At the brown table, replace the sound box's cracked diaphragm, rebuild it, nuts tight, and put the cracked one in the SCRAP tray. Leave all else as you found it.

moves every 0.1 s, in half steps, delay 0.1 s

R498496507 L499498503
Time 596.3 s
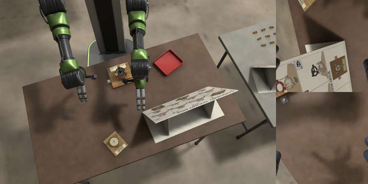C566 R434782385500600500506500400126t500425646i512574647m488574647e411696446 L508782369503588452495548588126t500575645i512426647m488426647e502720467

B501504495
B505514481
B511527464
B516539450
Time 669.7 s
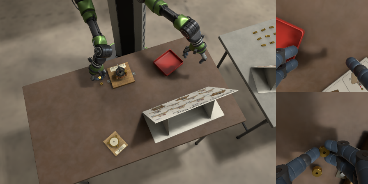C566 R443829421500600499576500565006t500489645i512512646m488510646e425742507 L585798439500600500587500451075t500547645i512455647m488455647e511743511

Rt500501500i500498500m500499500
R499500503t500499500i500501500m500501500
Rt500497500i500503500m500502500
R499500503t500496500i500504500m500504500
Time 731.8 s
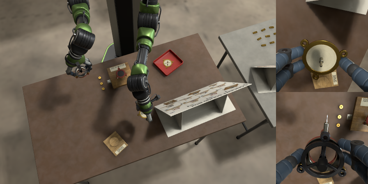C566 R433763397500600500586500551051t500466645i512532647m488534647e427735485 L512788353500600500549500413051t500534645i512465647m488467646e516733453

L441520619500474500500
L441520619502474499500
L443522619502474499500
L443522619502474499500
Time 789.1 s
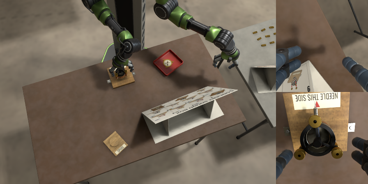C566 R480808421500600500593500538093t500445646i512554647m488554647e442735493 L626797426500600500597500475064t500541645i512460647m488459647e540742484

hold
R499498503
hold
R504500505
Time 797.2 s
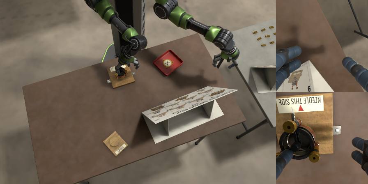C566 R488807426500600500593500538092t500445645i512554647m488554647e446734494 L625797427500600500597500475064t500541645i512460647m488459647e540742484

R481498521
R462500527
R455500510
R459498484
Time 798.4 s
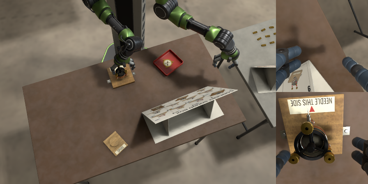C566 R483807426500600500593500537095t500442645i512554647m488554647e443735496 L625796427500600500597500475064t500541645i512460647m488459647e540742484

R529498493
Rt500502500
hold
Rt500499500
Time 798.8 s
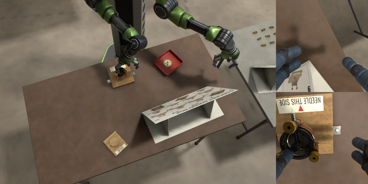C566 R488807425500600500593500537092t500446646i512554647m488554647e446733494 L626797427500600500597500475064t500541645i512460647m488459647e540742484

hold
hold
hold
hold
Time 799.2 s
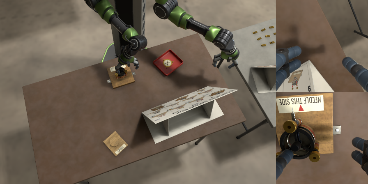C566 R488807425500600500593500538092t500445646i512554647m488554647e446734494 L625796427500600500597500475064t500541645i512460647m488459647e540742484

R500500500
hold
hold
hold
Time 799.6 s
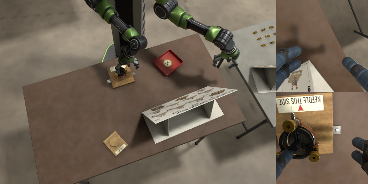C566 R488808425500600500593500538092t500445646i512554647m488554647e446733494 L626797427500600500597500475064t500541645i512460647m488459647e540742484

R488498516
R481496527
R484488524
R495480512
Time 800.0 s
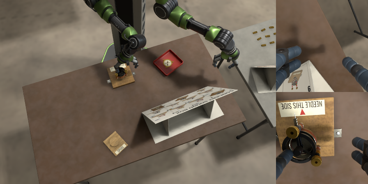C566 R486807428500600500593500538092t500445646i512554647m488554647e444735496 L626797427500600500597500475064t500541645i512460647m488459647e540742484

R506480498
R508484493
R503490501
R492496515
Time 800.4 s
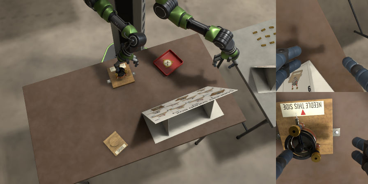C566 R487804427500600500593500538092t500445646i512554647m488554647e444735496 L626797427500600500597500475064t500541645i512460647m488459647e540742484

R481498533
R473500542
R473504542
R481510533
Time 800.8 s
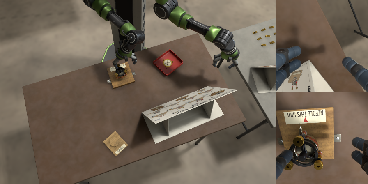C566 R484804433500600500593500538092t500445646i512554647m488554647e441737500 L625797427500600500597500475064t500541645i512460647m488459647e540742484

R490516520
R497520511
R504514511
R510506518
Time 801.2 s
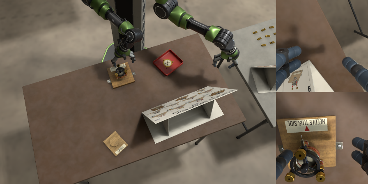C566 R482807436500600500593500538092t500445646i512554647m488554647e438739503 L626797427500600500597500475064t500541645i512460647m488459647e540742484

R520500529
R528498535
R539498517
R546498494
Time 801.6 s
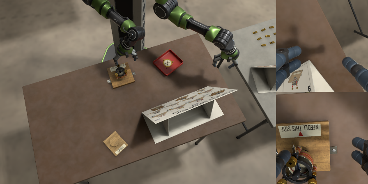C566 R486808441500600500593500537096t500442645i512554647m488554647e439739505 L625796427500600500597500475064t500541645i512460647m488459647e540742484

R536498487t500504500
R517496493
R481498519
R456498535t500499500
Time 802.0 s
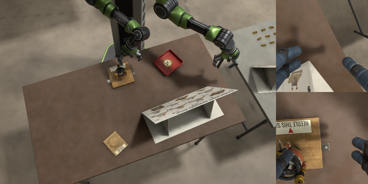C566 R491807440500600500593500537091t500446645i512554647m488554647e443737502 L626797427500600500597500475064t500541645i512460647m488459647e540742484

R447500519
R458498488
R478498457
R495498445
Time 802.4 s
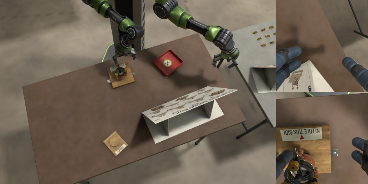C566 R483807441501600500593500538092t500445646i512554647m488554647e437740506 L625796427500600500597500475064t500541645i512460647m488459647e540742484

R503500470
R507500508
R512500538
R523498545
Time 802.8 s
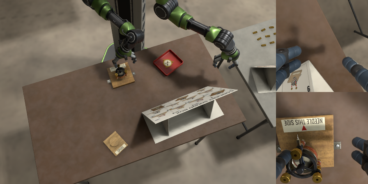C566 R484808437500600500593500538096t500441645i512554647m488554647e439739504 L626797426500600500597500475064t500541645i512460647m488459647e540742484

R537498524
R547496496t500505501
R538498488t500506501
R517496495499498498500
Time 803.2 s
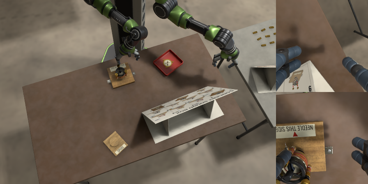C566 R489808441499600501593500537095t500443645i512554647m488554647e441738503 L625796427500600500597500475064t500541645i512460647m488459647e540742484

R484498516
R456500533t500499500
R449500518
R457498489
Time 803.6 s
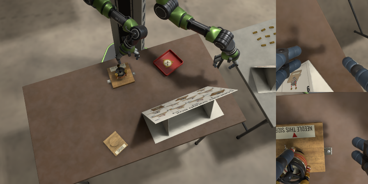C566 R487808442500600500593500538091t500446646i512554647m488554647e440739505 L626797426500600500597500475064t500541645i512460647m488459647e540742484

R478498457
R495498445
R504500472
R507500508
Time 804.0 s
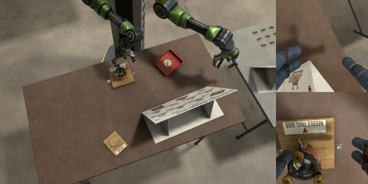C566 R483807436501600501593499538092t500445646i512554647m488554647e438739503 L625796427500600500597500475064t500541645i512460647m488459647e540742484

R512500538
R522498543t500501500
R537496524
R547496498t500505501
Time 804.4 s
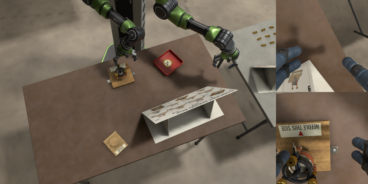C566 R486808440500600500593500538097t500441645i512554647m488554647e439739505 L625796427500600500597500475064t500541645i512460647m488459647e540742484

R538498488t500506501
R519498494
R485498513t500503500
R456500533t500499500
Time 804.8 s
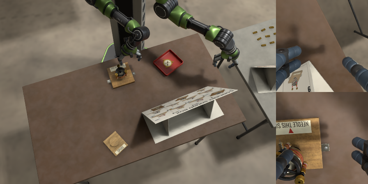C566 R491807440500600500593500537091t500446646i512554647m488554647e443737502 L626797427500600500597500475064t500541645i512460647m488459647e540742484

R447498519
R457498491
R478498459
R495500445
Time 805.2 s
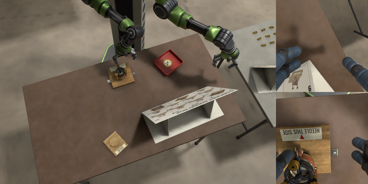C566 R483807441501600500593499538092t500445646i512554647m488554647e437740506 L625796427500600500597500475064t500541645i512460647m488459647e540742484

R503500470
R507498508
R512498538
R522498543t500501500
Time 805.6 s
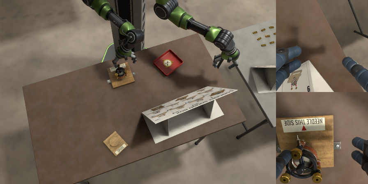C566 R484808437500600500593500538096t500441645i512554647m488554647e439739504 L626797426500600500597500475064t500541645i512460647m488459647e540742484

R537498524t500504500
R547498498
R538498488t500506501
R519496494
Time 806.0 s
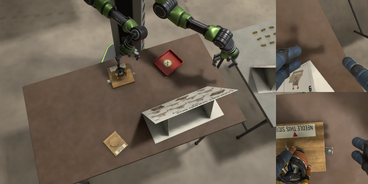C566 R489808441500600501593500537094t500443645i512554647m488554647e441738503 L625796427500600500597500475064t500541645i512460647m488459647e540742484

R484498516t500502500
R456500535t500499500
R447500519
R455498491t500498500
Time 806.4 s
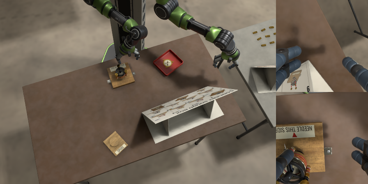C566 R487808442500600500593500538091t500446646i512554647m488554647e440739505 L626797426500600500597500475064t500541645i512460647m488459647e540742484

R472498465
R488498456
R496500468
hold
